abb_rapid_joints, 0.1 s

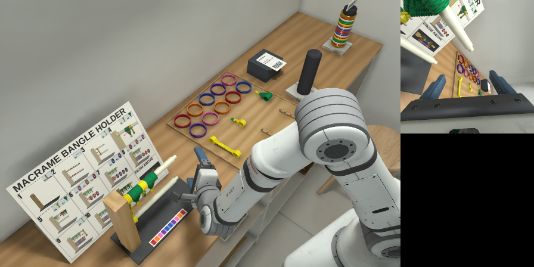R joints -53 29 131 -101 66 -93, 494 248 211, 90 -29 -33, 20 -39 90, 95. Torso joints 518. Base. Camera 15 547 1015, 54 -36 -76, -56 -83 0
MoveAbsJ [-53.3,29.2,130.6,-100.7,65.7,-92.8], vmax, fine, tool0;
g_MoveTo 94.6;
Set_torso [517.7];
Set_base [0.0,0.0,0.0];

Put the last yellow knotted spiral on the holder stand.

MoveAbsJ [-49.5,28.8,128.4,-94.6,63.5,-93.2], vmax, fine, tool0;
g_MoveTo 78.6;
